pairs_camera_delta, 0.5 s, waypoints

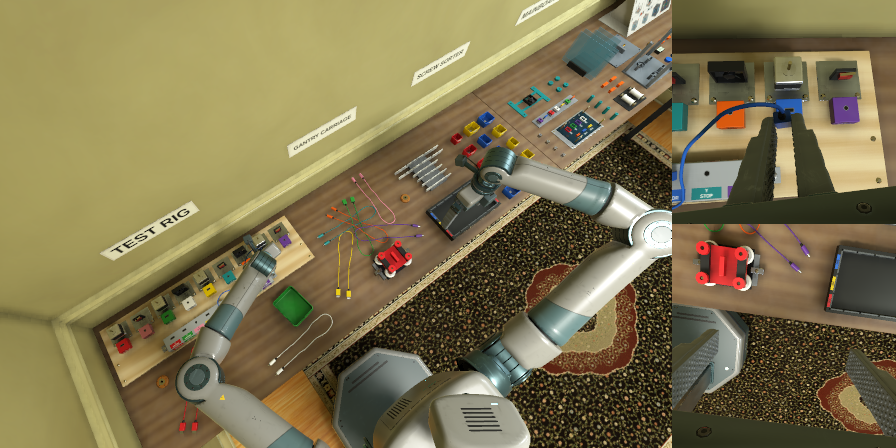R 390 -36 1054, 0 40 92, 81 -53 23, 128. L -276 110 1269, -21 -5 98, 75 -64 13, 16. Base. Camera 1353, 0 -40 -92

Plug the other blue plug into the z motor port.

R: position x=+0 y=+0 z=+0 | L: position x=-3 y=-7 z=+75 rotation rx=+0.5 ry=-8.0 rz=+8.0 grip=-16 | base forward=+0 left=+0 turn_left=+0.0
